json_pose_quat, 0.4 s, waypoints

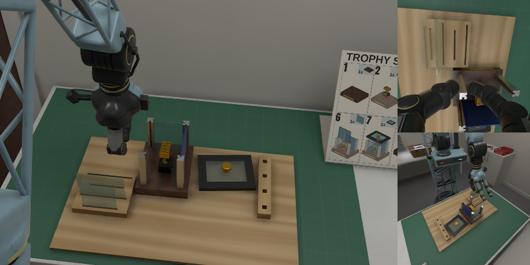R 620 72 186, 12 3 -99, 98 16 12, 12, tips 0 -19 175, 30 123 158, 0 17 178, -30 120 161. Camera -83 -277 963, 70 17 -70, 27 -96 3
{"arm": {"position": [0.620, 0.072, 0.186], "rotation": [0.035, 0.646, 0.761, 0.050], "gripper": 0.012, "thumb": [0.000, -0.019, 0.175], "index": [0.030, 0.123, 0.158], "middle": [0.000, 0.017, 0.178], "ring": [-0.030, 0.120, 0.161]}}

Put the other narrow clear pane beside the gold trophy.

{"arm": {"position": [0.541, 0.107, 0.150], "rotation": [0.034, 0.648, 0.760, 0.043], "gripper": 0.013, "index": [0.030, 0.124, 0.157], "middle": [0.000, 0.017, 0.177], "ring": [-0.030, 0.123, 0.158]}}
